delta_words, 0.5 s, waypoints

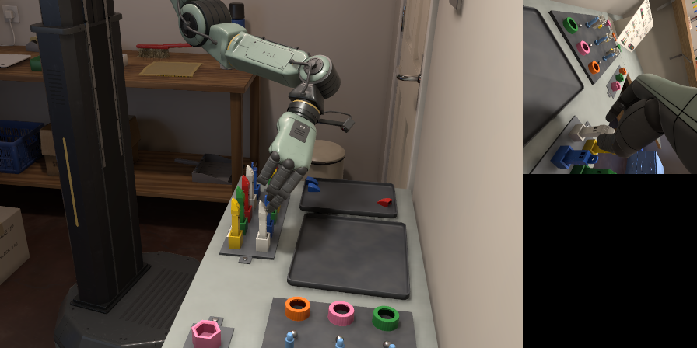R 26 502 960, -45 89 -3, -6 -6 -100, 14, tips 19 33 149, 21 80 150, 8 52 84, -13 48 77. Base. Camera 617, 0 42 91, 100 -1 0

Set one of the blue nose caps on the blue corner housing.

R right 14 up 15 away 32 tipaway 1 ccw 28 tipright 2 open 1t500501500i500500500m500500505r500500503 B500500499
